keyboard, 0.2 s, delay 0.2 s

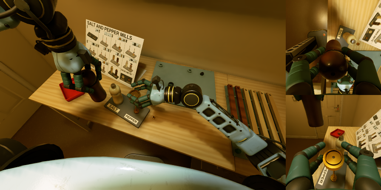R -38 394 260, -92 31 25, 26 0 97, 35, tips 19 -26 131, 19 26 131, -19 31 132, -19 -30 132. L -171 286 229, 3 100 0, 26 -1 97, 35, tips 19 26 131, 19 -26 131, -19 -27 131, -19 27 130. Base. Camera 608, 0 84 54, 100 0 0

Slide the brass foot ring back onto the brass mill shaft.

R> f10 s1 L> x15
